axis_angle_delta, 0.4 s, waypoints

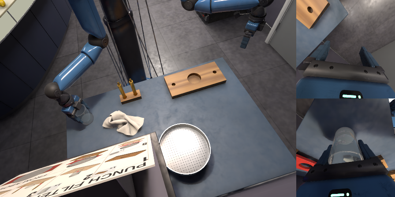R 210 -480 63, 14 11 -98, -64 77 0, 76. L 470 441 172, 0 0 -100, -31 95 0, 94. Base. Camera 840 -360 886, -49 21 -84, 58 80 -13

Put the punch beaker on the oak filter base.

right position: 0.8 0.5 7.0; rotation: 0.05 0.02 1.00 1.0; gripper: 6.0
left position: 0.0 0.0 0.0
base: 0.0 0.0 0.0
